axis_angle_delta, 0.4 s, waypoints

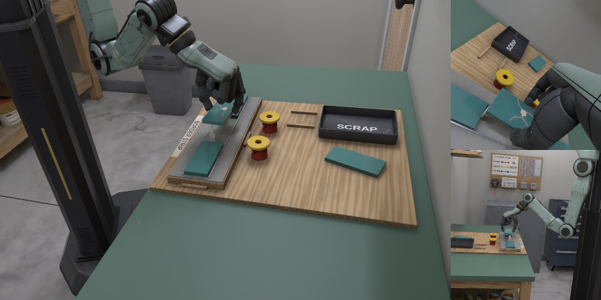R 394 -333 105, 1 -1 -100, 87 -49 1, 32, tips 20 21 149, 19 90 150, 8 54 75, -13 51 67. Camera 328 -1161 555, 6 82 -57, 99 -13 -7

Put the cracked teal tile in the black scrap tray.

position: 9.9 -1.0 0.3; rotation: 0.00 0.00 -1.00 24.7; gripper: 1.7; thumb: 0.1 1.1 -0.1; index: 0.1 -1.0 -0.1; middle: 0.0 -0.1 0.1; ring: 0.0 -0.1 0.1
